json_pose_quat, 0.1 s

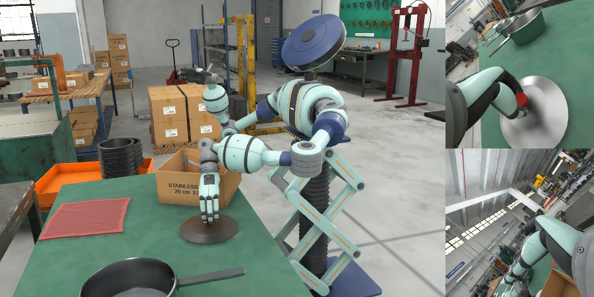R 506 -117 438, -2 99 11, 98 -1 19, 96, tips 15 -12 123, 21 106 124, 4 106 125, -13 107 122. L 582 405 46, 0 0 -100, -20 -98 0, 34, tips 15 -23 124, 21 -72 125, 4 -73 125, -12 -69 122. Camera 752 1461 621, -20 -93 -31, -97 23 -5
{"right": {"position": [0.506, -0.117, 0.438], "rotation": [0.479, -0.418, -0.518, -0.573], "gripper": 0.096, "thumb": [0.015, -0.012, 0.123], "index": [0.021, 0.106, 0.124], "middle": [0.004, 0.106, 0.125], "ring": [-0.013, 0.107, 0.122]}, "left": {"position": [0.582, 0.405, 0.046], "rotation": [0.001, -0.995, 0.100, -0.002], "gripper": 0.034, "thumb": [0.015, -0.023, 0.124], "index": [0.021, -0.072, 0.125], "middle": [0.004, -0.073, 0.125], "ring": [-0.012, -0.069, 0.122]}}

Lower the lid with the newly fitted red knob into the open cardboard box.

{"left": {"position": [0.582, 0.404, 0.045], "rotation": [0.000, -0.963, 0.271, -0.002], "gripper": 0.018, "thumb": [0.017, -0.041, 0.120], "index": [0.021, -0.062, 0.123], "middle": [0.004, -0.068, 0.124]}}
